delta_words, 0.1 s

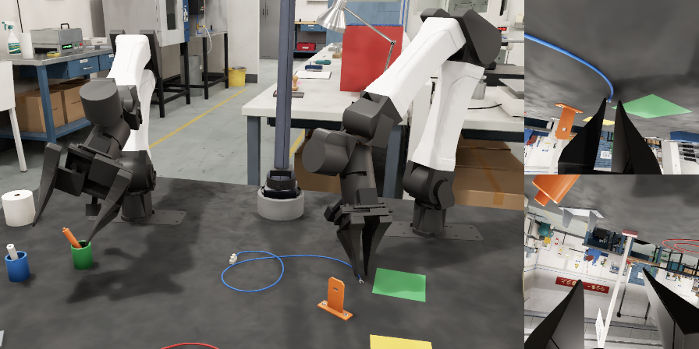R -293 319 648, -12 40 -91, 90 42 6, 75. L 166 417 704, 7 79 -61, 100 -1 9, 15. Camera 433, 0 34 94, 100 0 0

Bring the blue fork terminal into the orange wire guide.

L left 3 down 1 cw 1
